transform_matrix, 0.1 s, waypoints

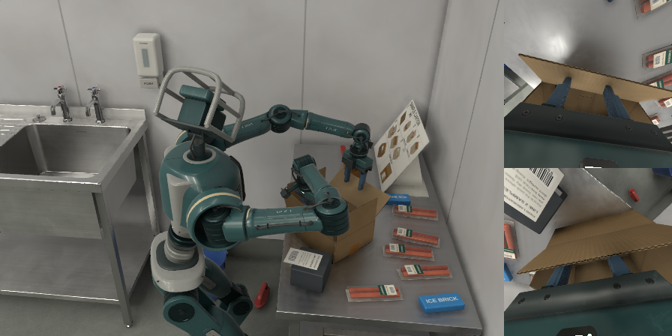R 401 -15 175, 22 10 -97, -40 92 0, 60. L 616 138 161, -6 -2 -100, 41 -91 -1, 60. Base. Camera -79 -1306 1174, 17 84 -52, 98 -22 -2
right matrix: -0.889 -0.399 0.223 0.401 -0.386 0.917 0.102 -0.015 -0.245 0.005 -0.969 0.175; gripper: 0.060
left matrix: 0.910 0.410 -0.058 0.616 0.409 -0.912 -0.017 0.138 -0.060 -0.008 -0.998 0.161; gripper: 0.060
base: 0.000 0.000 0.000

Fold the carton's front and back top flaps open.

right matrix: -0.890 -0.404 0.212 0.399 -0.392 0.915 0.097 -0.015 -0.233 0.003 -0.973 0.174
left matrix: 0.911 0.409 -0.053 0.630 0.409 -0.912 -0.008 0.145 -0.052 -0.014 -0.999 0.145
